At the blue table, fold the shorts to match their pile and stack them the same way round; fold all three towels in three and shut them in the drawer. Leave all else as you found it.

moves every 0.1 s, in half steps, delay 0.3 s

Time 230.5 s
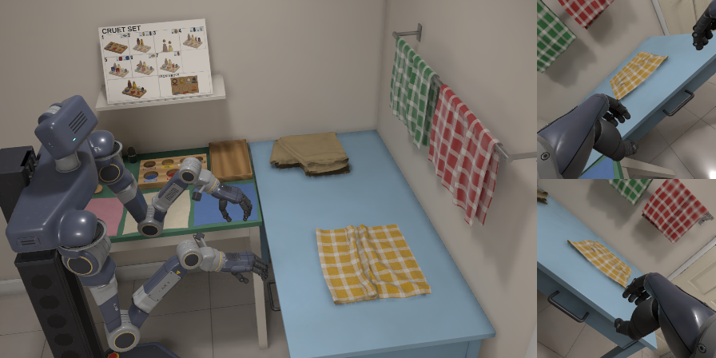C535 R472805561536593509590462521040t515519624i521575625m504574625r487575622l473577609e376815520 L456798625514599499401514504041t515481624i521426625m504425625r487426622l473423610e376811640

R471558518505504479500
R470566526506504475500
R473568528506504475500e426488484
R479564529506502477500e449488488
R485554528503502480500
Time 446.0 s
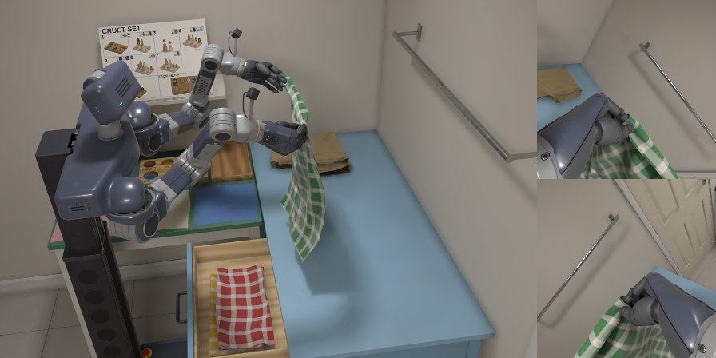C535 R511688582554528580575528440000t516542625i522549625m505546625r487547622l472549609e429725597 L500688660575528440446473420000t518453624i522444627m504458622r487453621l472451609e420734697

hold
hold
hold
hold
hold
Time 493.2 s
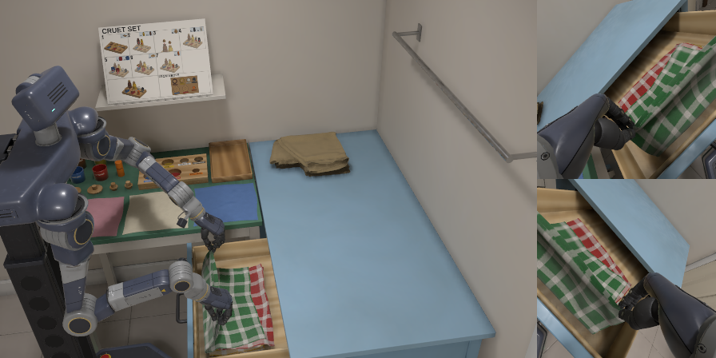C535 R444828542490599496592511537000t513537625i521551626m504551626r487547621l473549609e353793517 L433828621489599501401489510000t516461624i522448626m505449625r488453622l472451609e361765683

R555546509498508498500 L555546509500490498500e539510472
R555544509498508498500 L555544509500490498500e539510470
R554544506500508498500 L554544506500492498500e539510468
R552544506501510496500 L552542506501492496500e537508467
R548538505501508496500 L547538507501492496500e536504467
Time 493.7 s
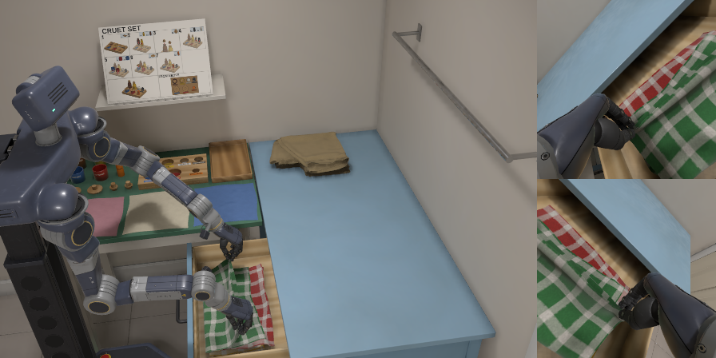C535 R461843544489599497596511527000t513537625i521550626m504551626r487547621l473549609e367791539 L450843623489599500401489500000t516461624i522448626m505449625r488453622l472451609e373770673

R542534505501506496500 L541534506501494496500e533502469
R536528504 L534528503501496496500e531502472
R526522502498504498500 L528520502500496498500
R516514500 L518512503
R510508502 L510508502
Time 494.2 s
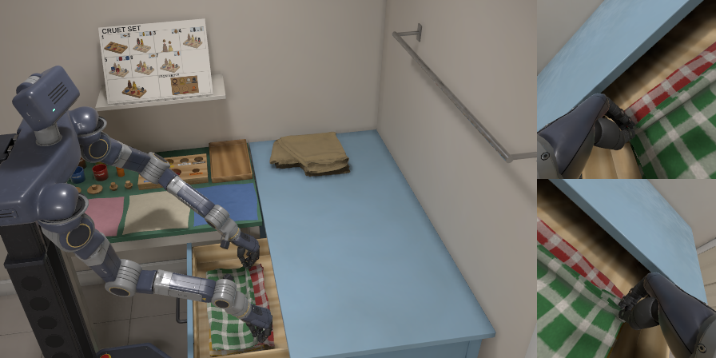C535 R474854546491600499597509521000t513537625i521550626m504552626r487547621l473549609e378787546 L463854625490600499401490493000t516461624i522448626m505449625r488453622l472451609e381771666

hold
L500500500500500498500
hold
R498500500
Lt504464480i496524488l500499500
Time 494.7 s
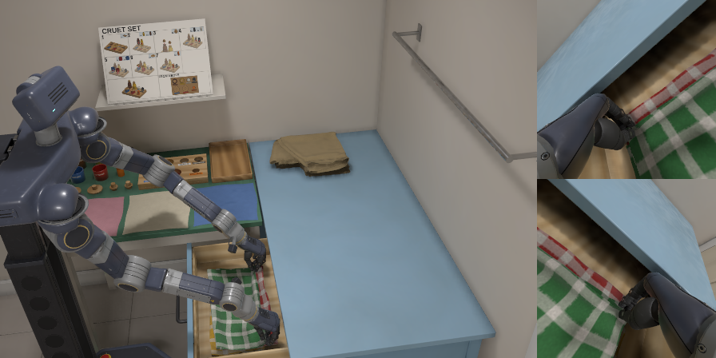C535 R479858547491600498598509519000t513537625i521550626m504552626r487547621l473549609e383785547 L468858625491600499401491492000t516461624i522448626m505449625r488453622l472451609e385771662

R498500500503500492500t505528487i498486494m500494496r500505501l499504500 L498500500501500492500t503474487i497516492m500505496r499495500l499495500
R498500502504500485500t503508496i500504500m500505498r500511501l498512501 L498500498502500484500t500494496i499500498m499494499r499486502l499488501
R498498500503502480500t503493500i501508499m500512500r500515501l499518501 L498498498503500480500t499509500i498488500m499488500r500484500l500484500
R502496498503500478500t503490500i503515500m500513500r500510499l500513500 L502496498501500478500t499513501i497486500m500487500r501490499
R504496499505500479500t502487501i502514499m500510500r500508499 L504496501501500478500t500515502i498488499r501493499
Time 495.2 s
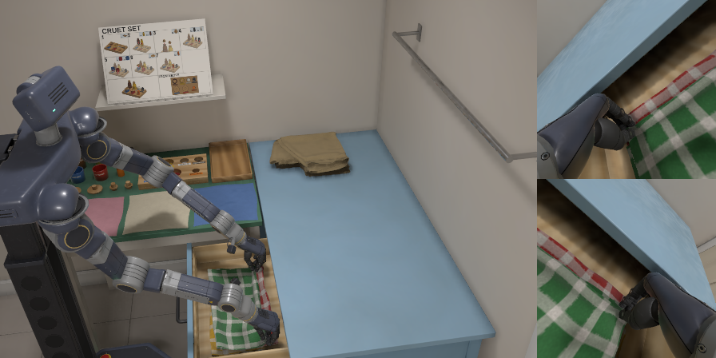C535 R479858547495600499598505519000t512537624i519552626m504552626r487549622l472551609e382786546 L468858626495600500400495492000t516460624i524448626m505448625r487450622l472448609e384772662

R506498501505500479500t500494501i500507500m500504500r500505500l501503499 L504496499502500476500t500506501i499495499m500496500r500496500l501496500
R506498501506500477500t500499500m499500500 L506496499502500476500t500501500i500499500
R506496501506500477500m500499500 L508496501504500476500i500501500m500501500e471524477
R508496501506500477500i500499500 L510496502504500476500t500499500i500501500
R510496502505500479500 L510496502501500478500t500499500i500501500
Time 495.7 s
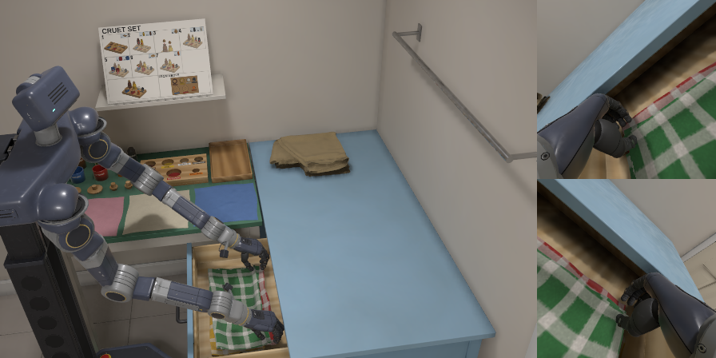C535 R481857547516599503597484519025t515527624i521567625m504567625r487565621l472567609e374790542 L470857625516599501402516492025t515473624i521433625m504434625r488435622l472433609e374779660

R510496502503500482500 L510496502501500482500
R508498501502500486500 L508498501502500484500
R506498501501500492500 L504498501
L502498500
R500486502502500498500 L498488502
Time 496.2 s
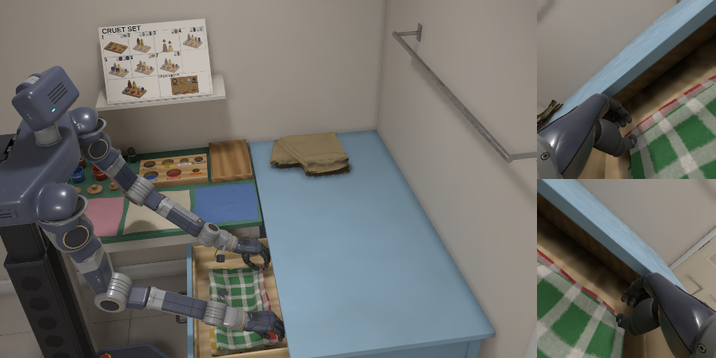C535 R485856548534594507592465518022t515528624i521566625m504565625r487565622l472568609e371792535 L474856626535594503407535492022t515472624i521435625m504435625r488434622l473432609e366785653

R492478501 L490480500
R480472497500500502500 L478474497500500500500m500498501
R470466495499500504500m499504501 L470468495499500504500
R462452494499498506500 L462456494501502506500
R457442493498496510500m500501500 L459440494501504508500e476484547
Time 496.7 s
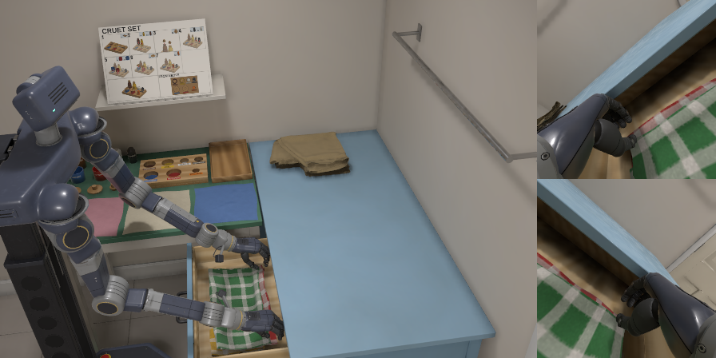C535 R484855548537593507591463518021t515528624i521566625m504563625r487565622l472568609e369792533 L473854626537593503408537492021t515472624i521435625m504437625r488434622l473432609e363787651

R461426492496496512500m500499500 L460424494498504512500e492470566
R467412493496496514500 L464416494498504514500e507460570
R472406496498496514500m500499500 L470410495500506516500
R478406497498496514500e510498524 L478406497500506516500
R485412496496494514500 L485410496500506516500
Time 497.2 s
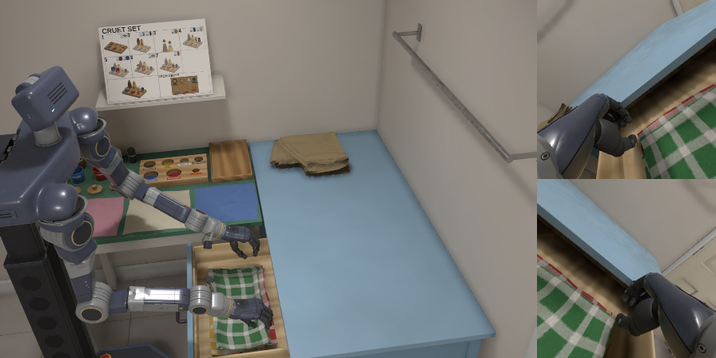C535 R474838546529595506593470521023t515528624i521565625m504566625r487565622l472568609e358794527 L463838625531595502405531494022t515472624i521435625m504434626r488434622l473432609e356784661

R488420500496494514500 L490420496500506514500
R494438499498496514500 L492438497500506512500
R496458499498496512500 L494458497500504510500
R496478497 L496478497501502506500
L498492498
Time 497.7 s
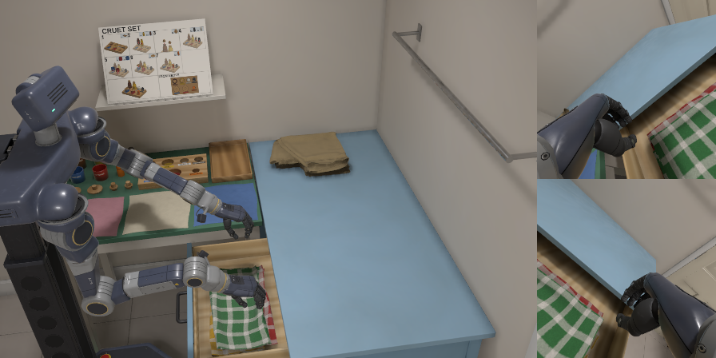C535 R469815546517598504595482525023t515528624i521565625m504565625r487565622l472568609e361793533 L458815624518598500402518499022t515472624i521435625m504434626r488434622l473432609e363772676

hold
hold
hold
hold
R500500500
L500498500
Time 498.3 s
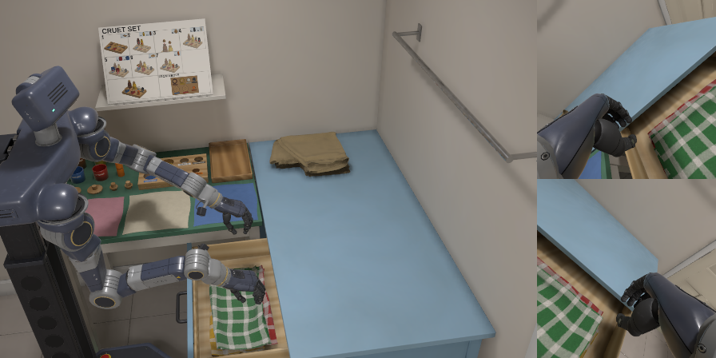C535 R468811545513599504595486527023t515528624i521565625m504565625r487565622l472568609e365792538 L457811624514599500401514500022t515472624i521435625m504434626r488434622l473432609e366768678

hold
hold
hold
R479502505500498500500t500504500i500496500m500495500r500495500l500495500 L496496501t500509500i500491500m500492499r500491500l500491500
R456508511500496502500 L493494503t500517500i500483500m500485499r500485500l500483500
R437512516500494502500i500496500m500495500r500494500l500495500 L489490504500500498500t500524500i500476500m500479500r500479500l500480499
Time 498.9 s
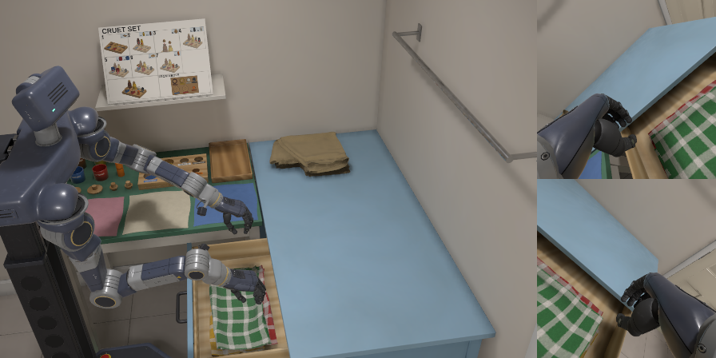C535 R469811546513599504595486527023t515528624i521565625m504565625r487565622l472568609e366792538 L458811624514599500401514500022t515472624i521435625m504434626r488434622l473432609e366768678

R424516520500492502500t500503500i500496500m500494500r500494500l500495500 L489488506t500526500i500475500m500476501r500475500l500480496
R417518524500492502500t500503500i500496500m500495500r500494500l500495500 L489488504498502498500t501521499i500479499m500476500r500475500l500483494
R417518524500494502500t500503500i500495500m500494500r500494500l500495500 L489488506t500516498m500482499r500483499l500488495e492488513
R417520524500492502500t500503500i500495500m500494500r500494500l500495500 L491488507i500494499m500490499r500491499l500493496
R419520524499492504500t499503500i500495500l500495500 L491488507500500498500i500496499l499496498
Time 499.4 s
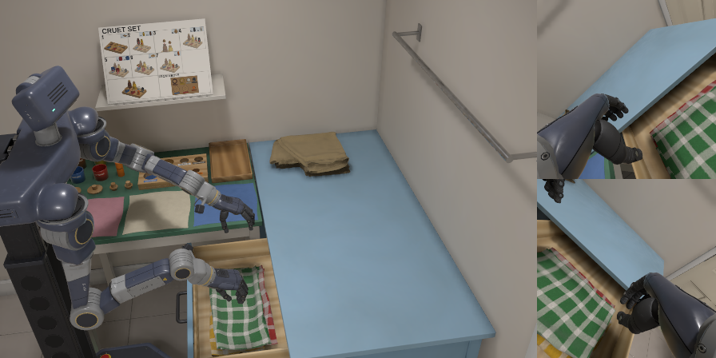C535 R451815551512599504594488533010t515533624i521559625m504557626r487556622l472560609e352793514 L456809626515599500401515501086t515504625i521402625m504403626r487402622l472404606e363768679

R417520525t499504500i500495500l500496500 L489488508r500499500
R415520525500496502500t500504501i500496500e486470433 L489488506500502498500
R413518525t500504501i500497500e489470442 L489488506l500499499
R411518527t500505500e489474456 L489488506
R413520527502498500500t501510497i499494498m500497499e491478466 L491488509500500498500
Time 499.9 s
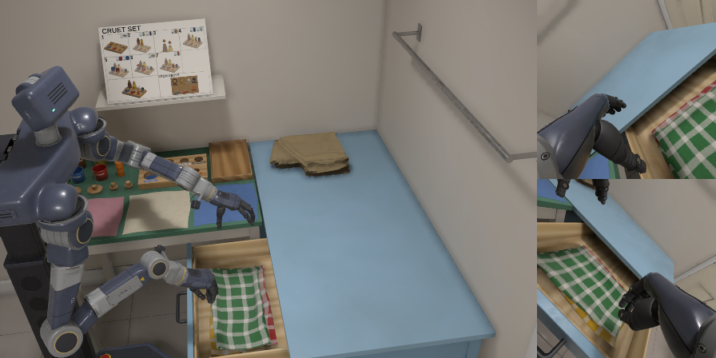C535 R431820557510599504592489537000t515538624i521553626m504551626r487551622l472554609e347787493 L454806628517599500401517501096t515512623i521394624m504394625r487393622l472396603e361766682

R415522527t502516493i499491496m501495497 L491488509
R421526526500498502500t502516493i499490496 L489488506500502498500
R427530525500498502500t502512496i499492497m500497499 L489488506
R436538522500498500500t501505498i500495498m500499500 L489488506
R442548521500500498500t500501499i500497499m499500500 L491488507500500498500
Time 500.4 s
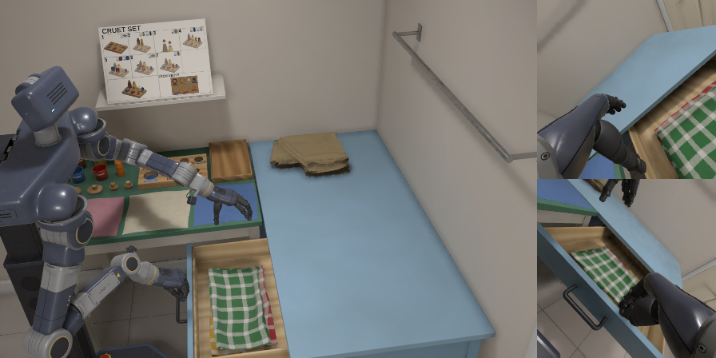C535 R407826565510599504591489539000t515543624i521551626m504549625r487550622l472553609e344780481 L451803630518598500402518502096t515512623i521394624m504394625r487393622l472396602e358764684

R450564521503504496500t500500499i500498499m500501500e509508509 L491488507
R461576518503506494500t500502499m500500499e512512516 L489488506500502498500
R477582515503508492500m501500500e508516524 L489488508
R494580511504510490500t501503499e508520530 L489488506500500498500
R503564507503510492500 L491492505
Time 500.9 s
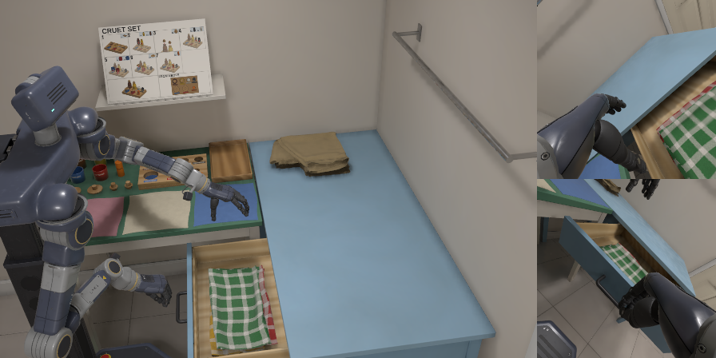C535 R391842572513599505592486538000t514541624i521551626m504550625r487550622l472553609e345781482 L448800632520598500402520503096t515512623i521394624m504394625r487393622l472396602e354763686

R506544503503508494500m500499500 L496494501
R504522501503504496500i500497499 L496496499
hold
hold
hold
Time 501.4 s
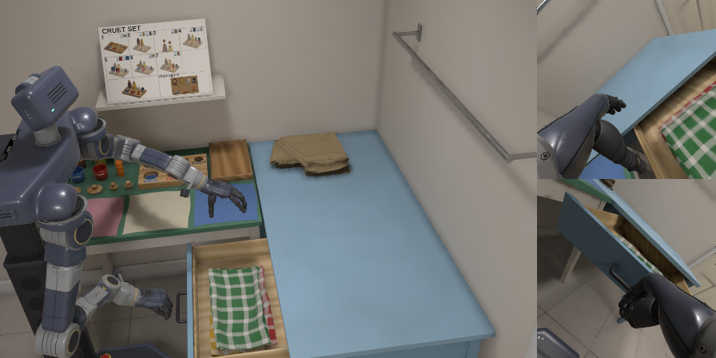C535 R392857574520598506593479530000t515541624i522551626m504550625r487550622l472553609e347785489 L447798633520598500402520503096t515512623i521394624m504394625r487393622l472396602e352762687

hold
hold
hold
hold
hold
hold
hold
hold
Rt501504499i499497499
hold
hold
hold
hold
Rt500503499
Ri500497499
hold
hold
hold
hold
hold
hold
hold
hold
hold
Rt501504499i499497499
hold
hold
Rt501503499
Ri500497499
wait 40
Rt500503499
hold
hold
hold
hold
hold
hold
hold
hold
hold
hold
hold
hold
hold
hold
hold
hold
hold
hold
hold
hold
hold
Rt501504499
hold
hold
hold
Rt501503499
hold
hold
hold
hold
hold
hold
hold
R508502501501502496500
R518504503503502494500
R520502503503502492500t500503499
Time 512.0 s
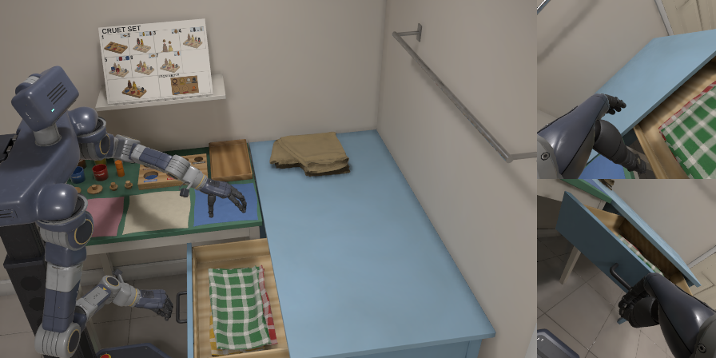C535 R392857574520598506593479530000t515542624i521551626m504550625r487550622l472553609e347785489 L447798633520598500402520503096t515512623i521394624m504394625r487393622l472396602e352762687

R520500503503504492500
R520500503501504492500
R520500503501502492500
R526500502504502490500r500501500
R528500504504504490500
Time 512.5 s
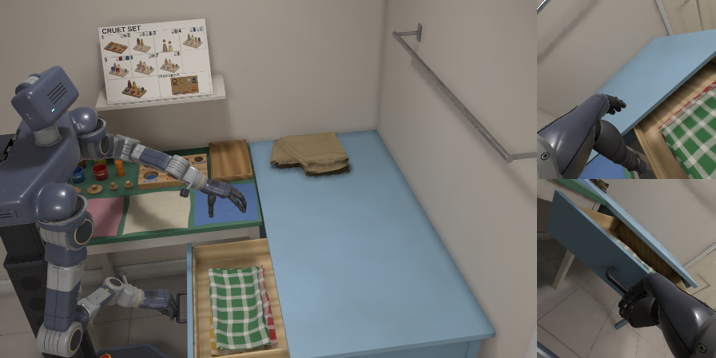C535 R396858575525596508592473527000t515541624i521551626m504548624r488550622l472553609e347786491 L447798633520598500402520503096t515512623i521394624m504394625r487393622l472396602e352762687

R530500505504504488500
R534498505504504488500
R538498506502504488500
R541498506502506488500
R545500507504506488500
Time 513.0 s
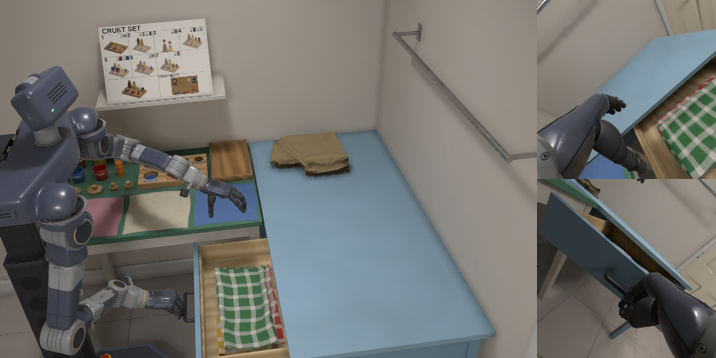C535 R405858576535593510590463523000t515541624i521551626m504547624r488550621l472553609e348788494 L447798633520598500402520503096t515512623i521394624m504394625r487393622l472396602e352762687

R549500510504504488500
R551498510502504486500
R553498510504504486500
R553498510504504486500
R553498510502506486500
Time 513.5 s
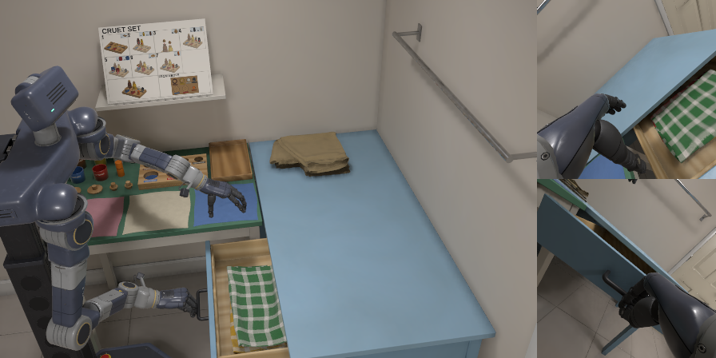C535 R417858578546588510586453518000t515541624i521551626m504547624r488551622l472553609e351790501 L447798633520598500402520503096t515512623i521394624m504394625r487393622l472396602e352762687

R553498510502506488500
R555498509502504488500
R555498509502504490500t501504499
R554498506501504492500
R554498506501504492500
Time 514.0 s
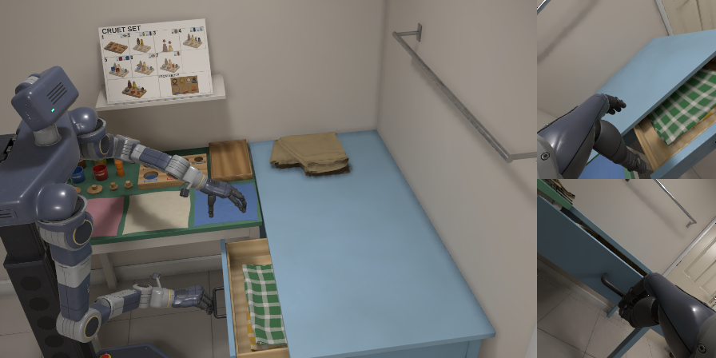C535 R431858581555583509582444514000t515541624i521551626m504547624r488551622l472553609e353792508 L447798633520598500402520503096t515512623i521394624m504394625r487393622l472396602e352762687

R554500506501502492500
R556500507503500492500
R556498507503500494500
R554498506501500496500
R552498506
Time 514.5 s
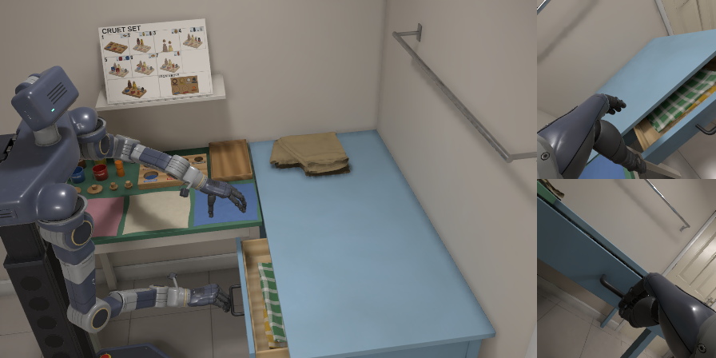C535 R445858583562578508577438511000t515541624i521551626m504547624r488551622l472553609e357794518 L447798634520598500402520503096t515512623i521394624m504394625r487393622l472396602e352762687

R547498507
R545498507
R543498507
R540498506
R536498506
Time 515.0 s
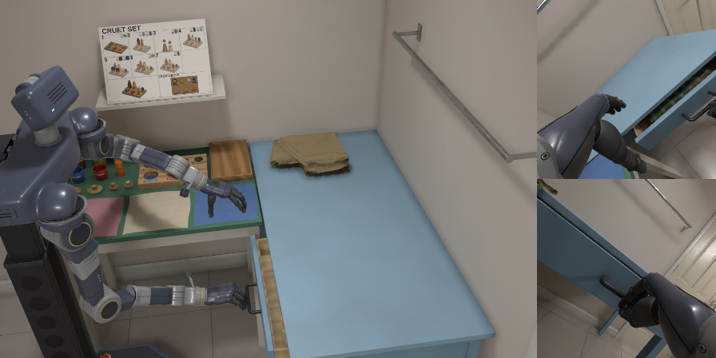C535 R459858585564577509576436510000t515541624i521551626m504547624r488551622l472553609e363794527 L447798633520598500402520503096t515512623i521394624m504394625r487393622l472396602e352762687

R532498505
R526498504
R522496503
R516498502
R512498502
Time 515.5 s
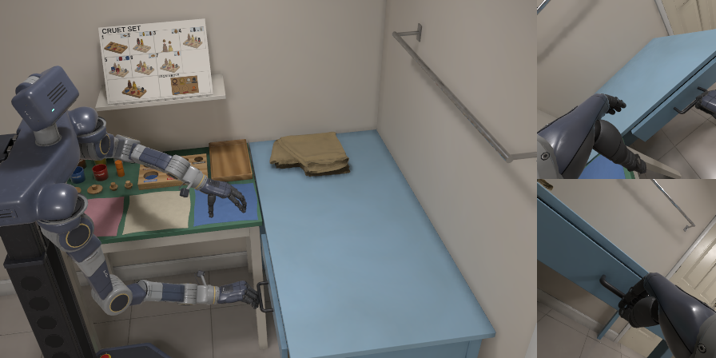C535 R469858586564576509576436510000t515541624i521551626m504547624r488551622l472553609e370792533 L447798633520598500402520503096t515512623i521394624m504394625r487393622l472396602e352762687

hold
hold
hold
hold
hold
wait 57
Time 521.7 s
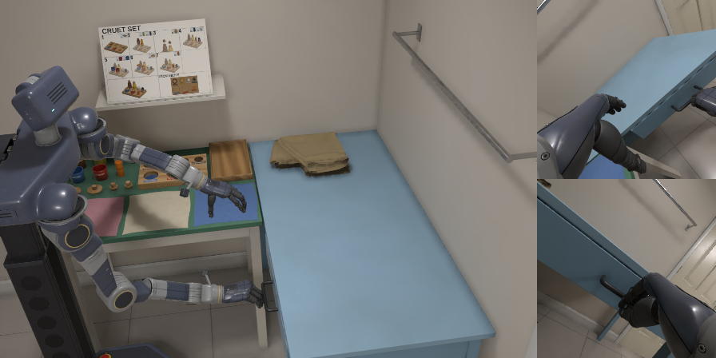C535 R472858586564577509576436510000t515541624i521551626m504547624r488551622l472553609e373791535 L447798633520598500402520503096t515512623i521394624m504394625r487393622l472396602e352762687

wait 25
Rt500503498
hold
Rt500503499
hold
hold
hold
hold
hold
hold
hold
hold
hold
hold
Rt500504499
hold
hold
hold
hold
hold
hold
hold
hold
hold
hold
hold
hold
hold
hold
Rt501504499
hold
hold
hold
hold
hold
hold
hold
hold
hold
hold
hold
hold
hold
R506496501500500502500
R512496502499500504500
R516496502499500504500
R518496503499498504500
R518496503499498504500
R516496502499500504500e506496513
R512496502499500506500e504496513
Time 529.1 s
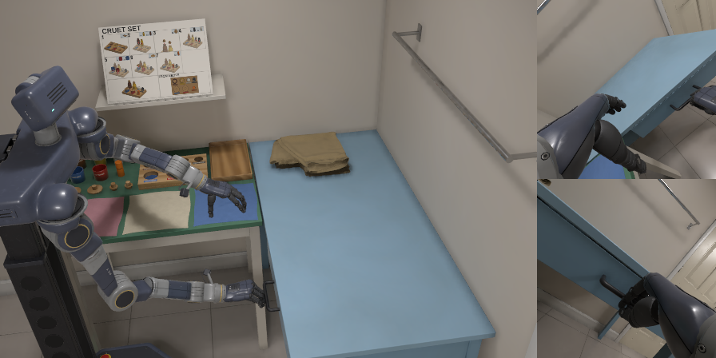C535 R474858587562578508577438511000t515541624i521551626m504547624r488551622l472553609e375791536 L447798633520598500402520503096t515512623i521394624m504394625r487393622l472396602e352762687

R510498502
R508498501500500502500
R508500501
R508500501
Rt500504498
